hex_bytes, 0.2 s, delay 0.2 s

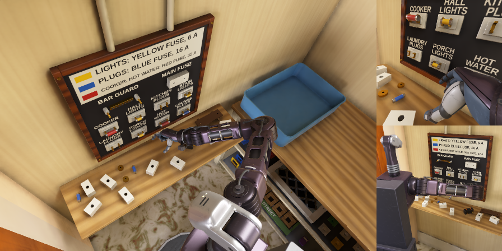R -50 984 541, -51 83 -22, -69 -24 68, 45, tips 12 0 104, 13 78 105, 6 37 62, -8 34 55, -18 32 50. Base. Camera 1906, 7 83 55, 100 -8 0

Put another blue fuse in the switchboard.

9127DCA3F7FB7C5A1A714800800800800800800800800800800800800800800800800800800
